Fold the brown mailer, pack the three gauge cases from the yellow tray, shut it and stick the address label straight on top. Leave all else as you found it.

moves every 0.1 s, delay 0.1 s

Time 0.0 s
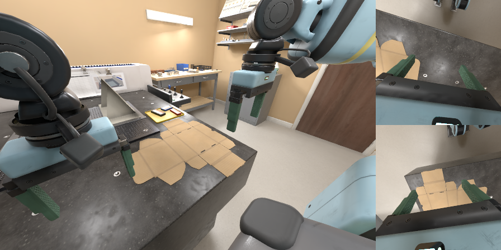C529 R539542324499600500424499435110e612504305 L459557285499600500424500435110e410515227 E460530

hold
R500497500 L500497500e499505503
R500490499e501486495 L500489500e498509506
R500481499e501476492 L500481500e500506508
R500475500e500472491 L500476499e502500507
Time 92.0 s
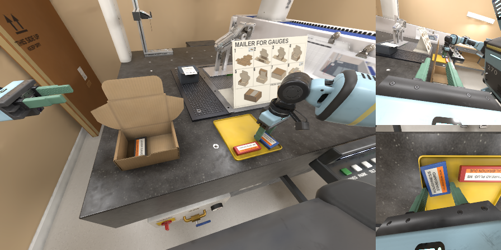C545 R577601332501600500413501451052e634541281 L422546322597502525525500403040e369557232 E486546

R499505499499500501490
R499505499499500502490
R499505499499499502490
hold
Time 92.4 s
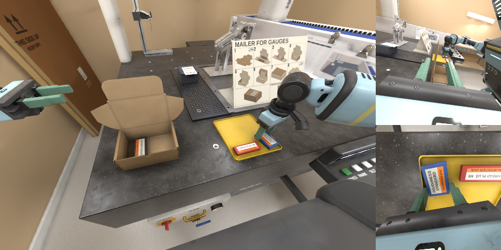C545 R577601332501600500413501452052e634541281 L422546322597502525525500403040e369557232 E486546

hold
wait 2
R498493499498499502500
R496479498497500503500e500492501
R488460498498502501500e496487505
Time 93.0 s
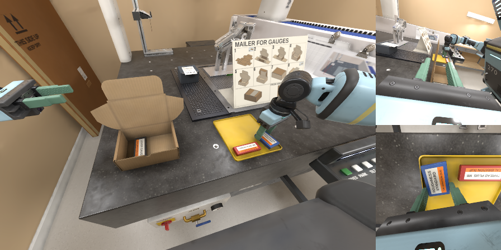C545 R576598332499600499413499451052e634541280 L422546322597502525525500403040e369557232 E486546

R477450495500504500500e489484512
R459460492500505499500e482484521
R444477489500507499500e472485530
R437488488500507499500e466485533
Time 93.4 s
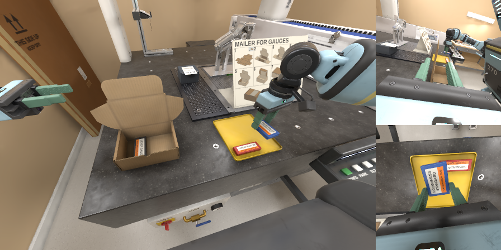C545 R563581329499600498410498457052e630534285 L422546322597502525525500403040e369557232 E486546

R435492488501507500500e460485533
R435493488501507500500e457485531
R436493487500507500500e452486529
R435492488500508500500e446487527
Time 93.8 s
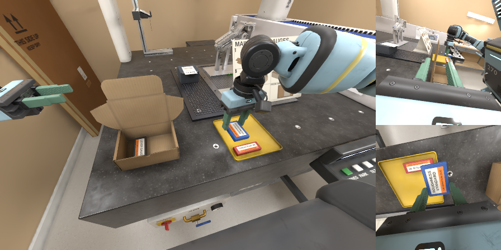C545 R535577323500600499406500467052e612528300 L422546322597502525525500403040e369557232 E486546

R435493489500507500500e444489523
R435495490500504501500e442489518
R435497492
R435498495
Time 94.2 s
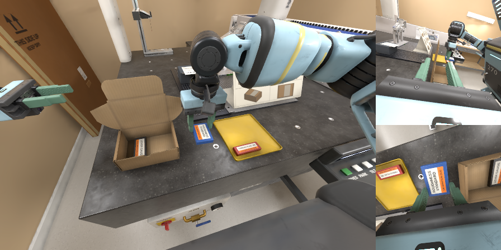C545 R507575318500600499403500475052e588522310 L422546322597502525525500403040e369557232 E486546

R435502497
R441512502501500500500e443503501
R452520506
R471516506
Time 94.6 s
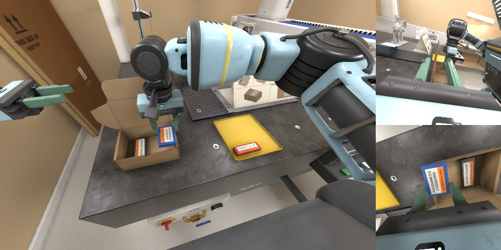C545 R480578317501600499403500475052e561522312 L422546322597502525525500403040e369557232 E486546

R488507504
hold
hold
R500500500
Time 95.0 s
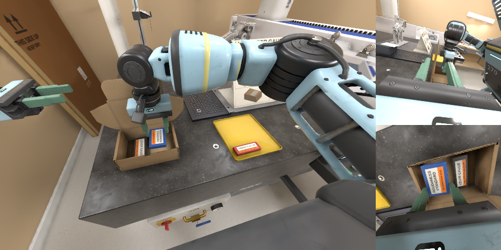C545 R475581318500600499403500475052e552525312 L422546322597502525525500403040e369557232 E486546

R500500500
hold
hold
hold
R499506504
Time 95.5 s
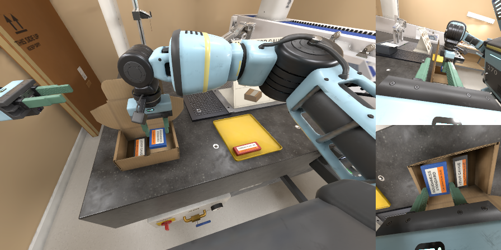C545 R475581318500600499403500475052e552525312 L422546322597502525525500403040e369557232 E486546

R498513507
R499522505
R500529502
R500533500e501514502
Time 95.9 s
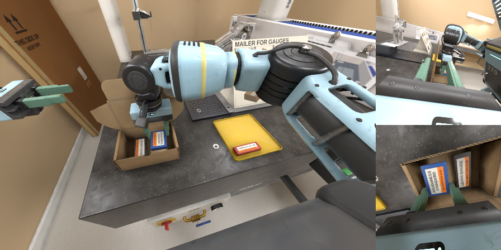C545 R474588320500600499403500475052e552528312 L422546322597502525525500403040e369557232 E486546

R500531500
R500523500
R500514500500500500513
R500505500
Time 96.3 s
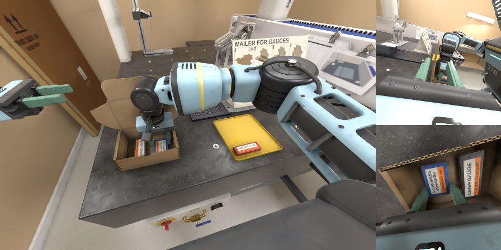C545 R474600320500600499403500475052e551534313 L422546322597502525525500403040e369557232 E486546

L500500500
hold
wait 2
R500483499499500501500
R501465498498500501497
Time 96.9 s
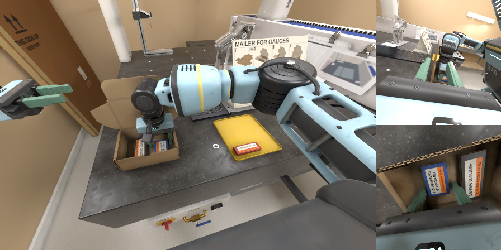C545 R474601320500600499403500475065e551535313 L422546322597502525525500403040e369557232 E486546

R505453496499500501500e508475498 Le500500500
R511452494e512472497
R527462495
R545477497500499500500
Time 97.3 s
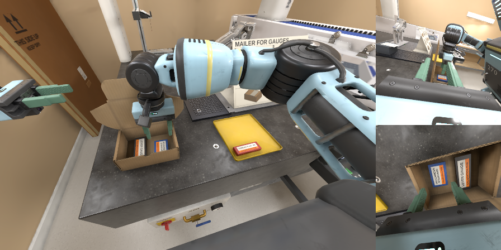C545 R476583318498600498403498475062e555525313 L422546322597502525525500403040e369557232 E486546

R555487498500496500500
R556493498499490500496e553498496
R556499498499477499500e553502493
R557503497500463500500
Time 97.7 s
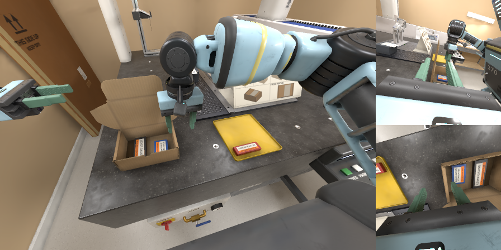C545 R498575317498600498405497468058e576522312 L422546322597502525525500403040e369557232 E486546

R557506497501457500500
R557509497501456500496
R557510496500455500500e552513478
R556510496500456500500
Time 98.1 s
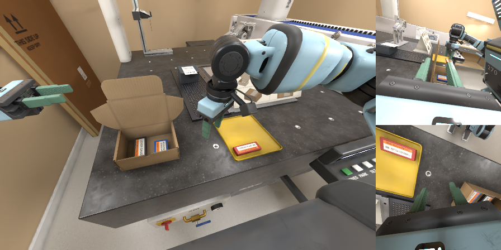C545 R522577317498600499440498420054e600528306 L422546322597502525525500403040e369557232 E486546

R555511497501456499500
R554514498501457499496
R548521500500464499500
R538527503500473500500
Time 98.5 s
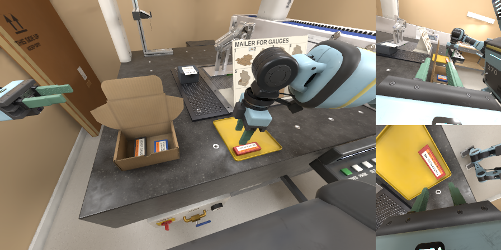C545 R547582316499600499501499400050e621534294 L422546322597502525525500403040e369557232 E486546

R523521504500484500500
R511510502500493499500
hold
hold
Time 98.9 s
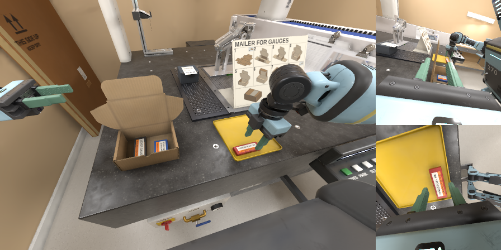C545 R558591317499600499528499404050e629539286 L422546322597502525525500403040e369557232 E486546

hold
hold
R501509502500500500496
R501519502
R501523502e502504499
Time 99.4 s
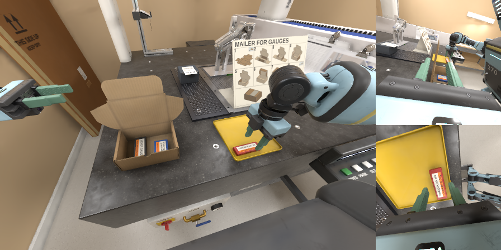C545 R558592317500600499528499404050e630540286 L422546322597502525525500403040e369557232 E486546

R501521501
R501514501
R500509500
hold
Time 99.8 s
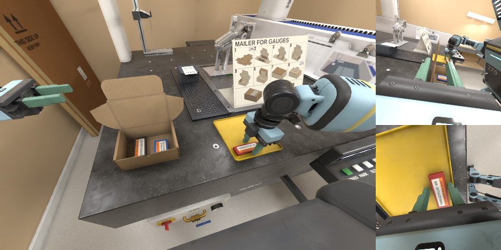C545 R559600318500600499528499404046e630541286 L422546322597502525525500403040e369557232 E486546

hold
hold
R500500500500500500460
R500500500500500500460
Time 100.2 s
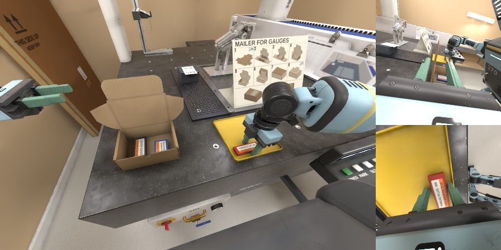C545 R558601317500600499528499404046e630542286 L422546322597502525525500403040e369557232 E486546

R500500500500500500460
hold
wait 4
R500488500499500501500
R499475500499502501500
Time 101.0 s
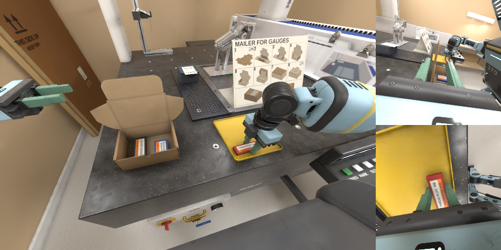C545 R558601317500600499528499404033e630542286 L422546322597502525525500403040e369557232 E486546

R492461499499510501500
R481454498499519500500
R465461500500529499500e474479525 Le500500499
R452475501500537499500e462479532
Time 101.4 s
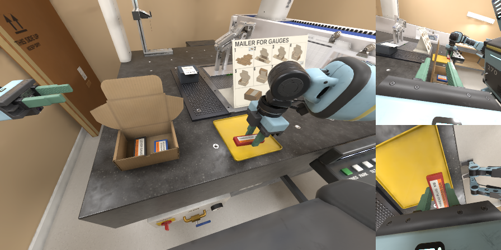C545 R555586317498600498513498401033e627537289 L422546322597502525525500403040e369557232 E486546

R444485501500541499500e456484534
R442489501500541499500e451486532
R442490502500541500500e449484527
R442491501500542500500e448484522
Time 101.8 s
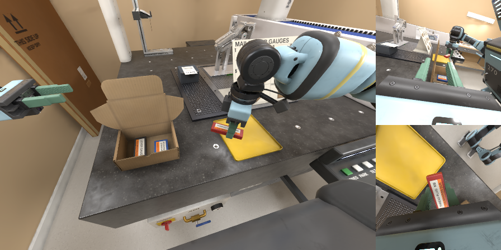C545 R532578317500600499457499410033e608529303 L422546322597502525525500403040e369557232 E486546

R442492499501542500500e445485518
R442495497501540500500e445488514
R442497495501534500500e444490510
R442499493500526500500e445493506
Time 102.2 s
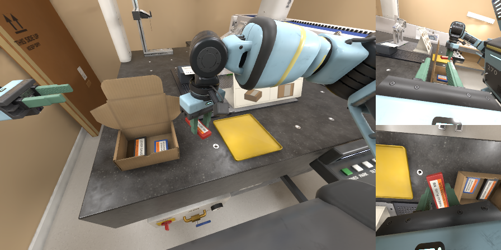C545 R507575316500600499412500452033e584523311 L422546322597502525525500403040e369557232 E486546

R442500491500515501500e445495502
R442500491e445496498
R443501491
R444503492
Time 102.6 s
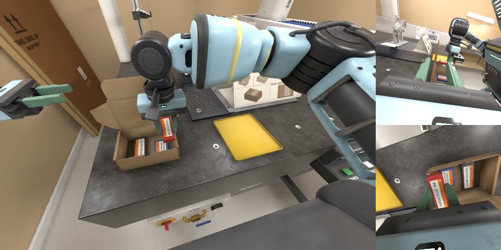C545 R481575312500600499403500475033e559520312 L422546322597502525525500403040e369557232 E486546

R450511497
R458518502
R475516503
R490508502
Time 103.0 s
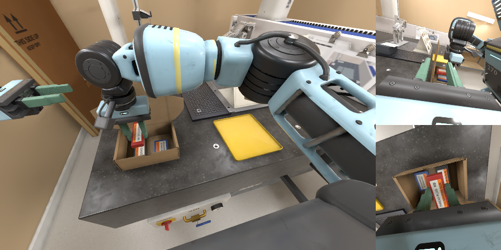C545 R460579310500600499403500475033e538524308 L422546322597502525525500403040e369557232 E486546

R498502502
hold
hold
hold
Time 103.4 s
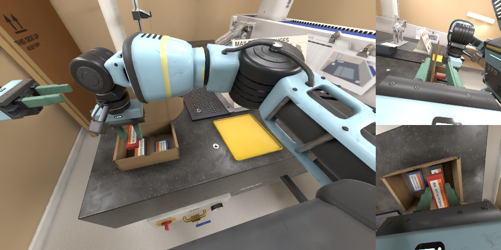C545 R456581310499600499403499475033e535526307 L422545322597502525525500403040e369557232 E486546

R500509501
R500518501e500505501
R500522500
R500523500
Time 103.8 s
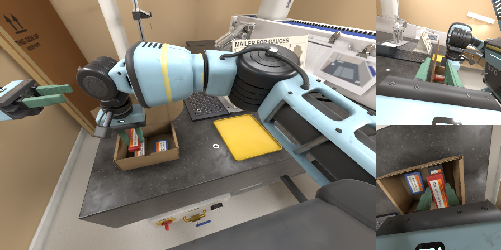C545 R456587311499600499403499475033e535528307 L422546322597502525525500403040e369557232 E486546

R501524500
R500522500501500500500
R500517500
R500512500500500500514
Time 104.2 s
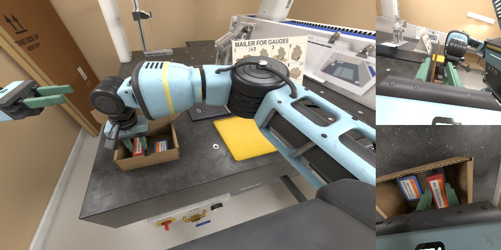C545 R456597311499600500403499475033e534533308 L422546322597502525525500403040e369557232 E486546

R500505500
hold
hold
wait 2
R500483500499500500500
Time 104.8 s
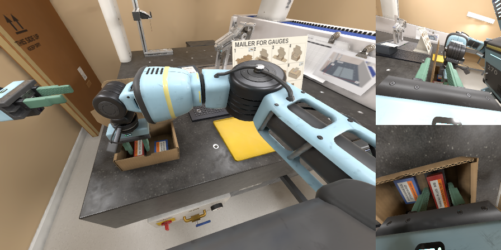C545 R456599311499600499403499475047e534535308 L422546322597502525525500403040e369557232 E486546

R500466499498500501497
R502457496e505476498 Le500501500
R507459494e506474498
R518465497
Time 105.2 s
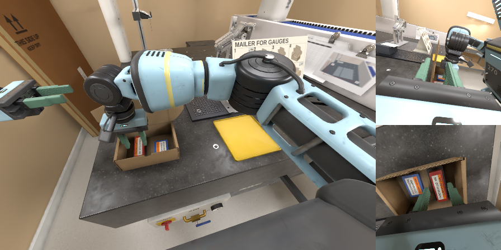C545 R457587310498600498403498475044e536528308 L422546322597502525525500403040e369557232 E486546

R529473502500500500497
R537480506
R541485506500499500500
R542488507499493501500
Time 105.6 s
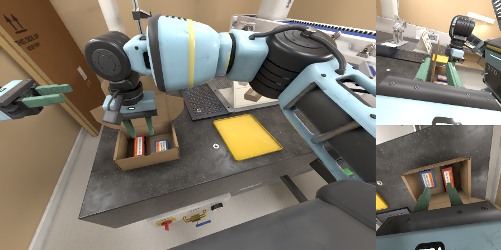C545 R468574311498600498403498475041e547521310 L422546322597502525525500403040e369557232 E486546

R542488508499485503497e547497504
R542488508500473506500
R541487508501463508500
R539486511502459509500
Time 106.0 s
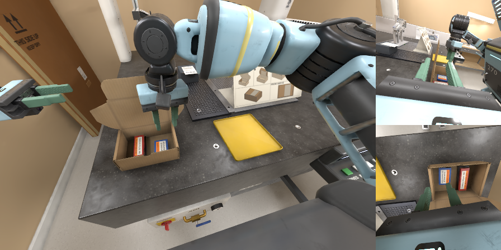C545 R487568314493600497412493453038e568520312 L422546322597502525525500403040e369557232 E486546

R535484515503458510496 L501500500
R525481523505459510500e531508495 L509500502e503506503
R514477530506459511500e516504497 L517500504e506512506
R504476534508459511500e503503500 L520501505e507513508
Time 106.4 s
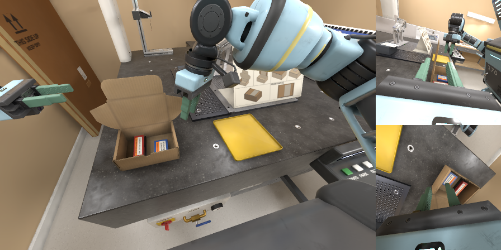C545 R501561321480598494457486411034e586525311 L424545322597502525525500403040e369558233 E486546

R497479536509461511496e493504503 L520501505e506511507
R487489531508468509500e483504505 L519500504e507511508
R480499524507476507500 L517500504e507511507
R483503514505486504500 L511500503e506509506
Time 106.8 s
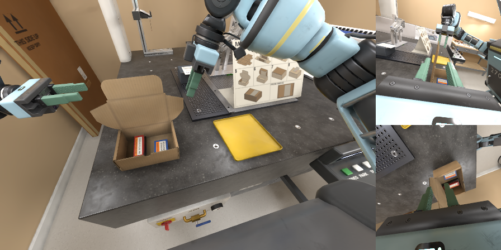C545 R500553336469595491513494401030e584527312 L432546324597502525525500403040e372564236 E486546

R492502506 L505501501e504507503
hold
hold
hold
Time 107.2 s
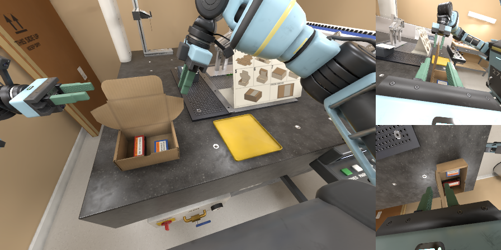C545 R495553340466594490525499403030e579528313 L436546325597502525525500403040e374566238 E486546

hold
R496512499500500500490 L511500503500500500490e505505506
R492524498500500500488 L522500506500500500482e510510511
R492526498 L524500507
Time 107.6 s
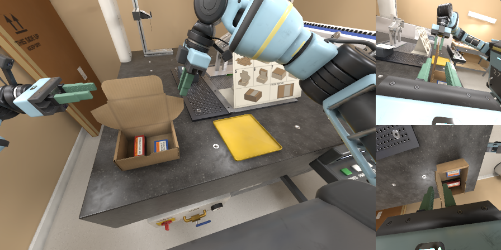C545 R494557340467594491525499403018e580529313 L439546326597502525525500403027e375567239 E486546

R494519499500500500496 L518500505500500500492
R496510499 L510500502
R498504499501500500486 L503500501500500500486
hold
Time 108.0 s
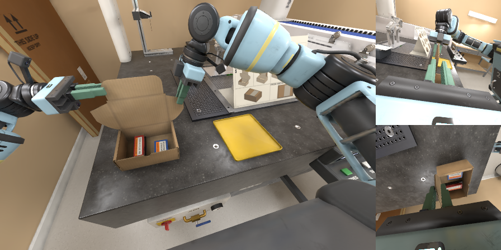C545 R492564339466594491525500403007e579533314 L445546328597502525525500403007e378569242 E486546

hold
hold
L500500500501500500500
L501500498509500502500
L502501495520500505500
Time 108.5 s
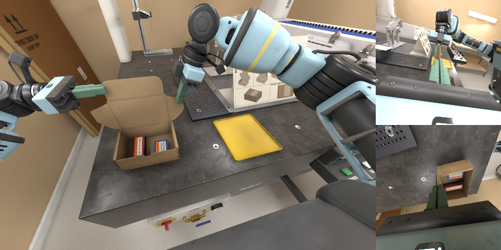C545 R492564339466594492525500403002e579533314 L445546328597502524524502403002e378569242 E486546

L502502491531499508500
L503504489539499510500
L503507488544500511500
L503509489547500512500e504517492
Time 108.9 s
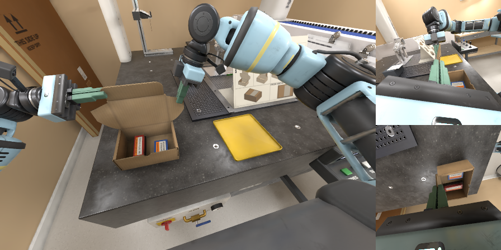C545 R492564339466594492525501403002e579533314 L446547323597501525521550416002e379574240 E486546

L502511491548500512500e504517492
L502513493548499513500
L502514495548499513500
L501514498547499512500
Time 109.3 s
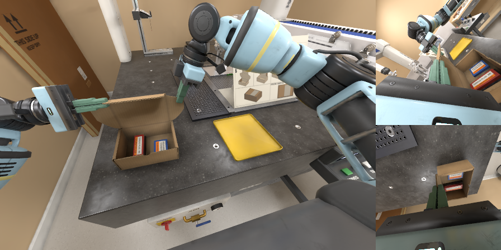C545 R492563339466594492525501403002e579533314 L447552319597501524506595469002e381582237 E486546

L500513501544499511500
L500511502538499509500
L500507502527498507500e506507499
L500503502514498503500e501502498
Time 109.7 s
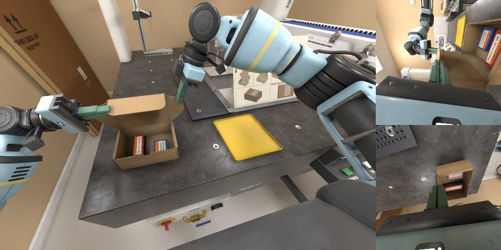C545 R492563339466594492525501403002e579533314 L447558319597502524492596527002e387590237 E486546

L500495501491499497500
L500489500469499492516
R500500499499499499500 L500484500457498489500
L499484502453498488529
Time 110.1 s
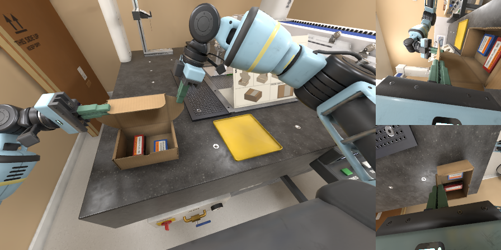C545 R492564339466594492525500403002e579533314 L447555319597502524497600504010e385588237 E486546

L497487502458499489500
L492490502467500492509
L482494499478500494500
L474496496489500499500
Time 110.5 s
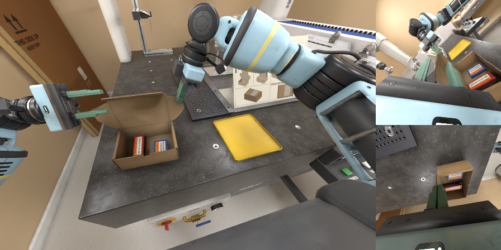C545 R492564339467594491525500403002e579533314 L445550319597502525511586449040e381581237 E486546

L478497496509501512500e489482498
L486497497526503525497
L490498498533507531500
L490498499534510532500
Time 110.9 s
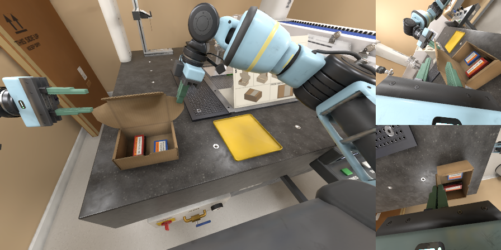C545 R492564339467594491525500403002e579533314 L436549318595520524489594467037e376574236 E486546

L490498499533514532500
L490499500531517532497
L490500501530520531500
L490502502528523530500
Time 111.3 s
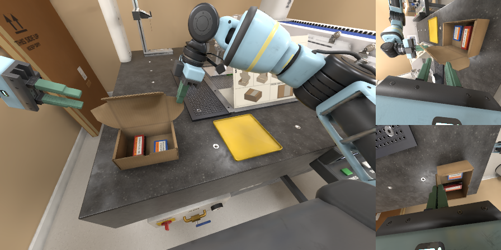C545 R492564339467594491525500403002e579533314 L432548318583552521444580520034e377565243 E486546

L492505504525526530500e507475518
L494506506524529530497e508474518
L496507507521531529500e508472516
L497508507518533528500e506467512
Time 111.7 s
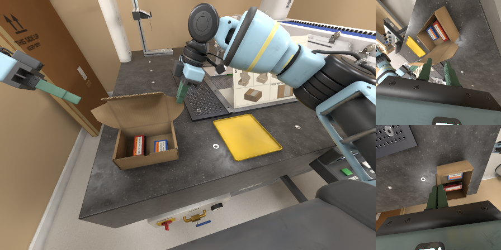C545 R492564339467594491525500403002e579533314 L428550320560578515437536569031e380554251 E486546

L498507507515535526500e506463510
L498507507512533524500e506464507
L499504504507521515500e504475504
L499502502503509506500
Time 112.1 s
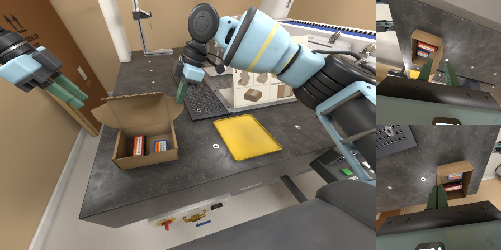C545 R492564339467594491525500403002e579533314 L427553323534594508471502596031e382540255 E486546

hold
hold
hold
L500500504500501500500
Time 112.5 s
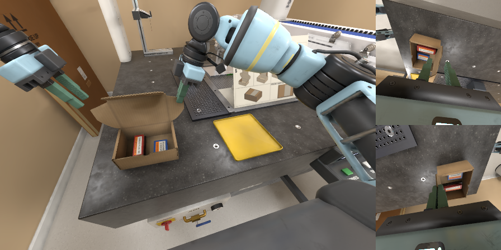C545 R492563339467594491525500403002e579533314 L427553323532594508475500597031e383537255 E486546

L500502508500503500489
L504512507
L508523504500501500488
L508524502
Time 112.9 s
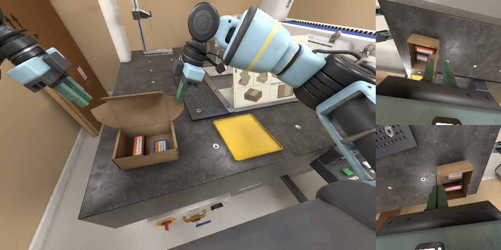C545 R492563339467594491525500403002e579533314 L428557325532594507478500598018e384538257 E486546

L507519502500500500496
L504511501
L502505500500500500486
hold
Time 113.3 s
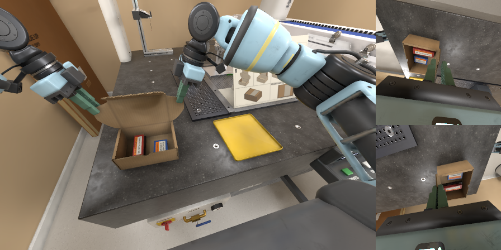C545 R492563339467594491525500403002e579533314 L430564326532595507478500598007e384542257 E486546

hold
hold
R500500500500502500500 L500499500500498500500
R500500498500510500500 L500500498500492500500
R500501495500519500500 L501500495500484500500
